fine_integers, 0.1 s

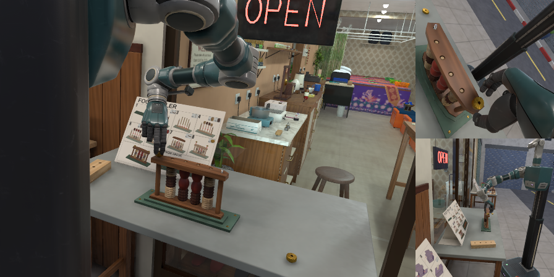R 474 -92 190, 4 2 -100, -99 -11 -4, 41, tips 15 19 124, 24 75 125, 6 75 125, -10 40 66, -22 40 59. Base. Camera -457 -191 504, 96 -5 -28, -3 -100 9
47426,-9166,19044,-23140,20704,-266,4132,1509,1863,12426,2374,7488,12510,601,7503,12527,-964,4010,6596,-2151,3953,5918,0,0,0

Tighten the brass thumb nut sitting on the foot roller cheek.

47480,-9147,19072,-23314,20668,-335,4134,1513,1872,12427,2374,7492,12507,600,7453,12526,-966,4013,6578,-2137,3959,5915,-3,-9,-1
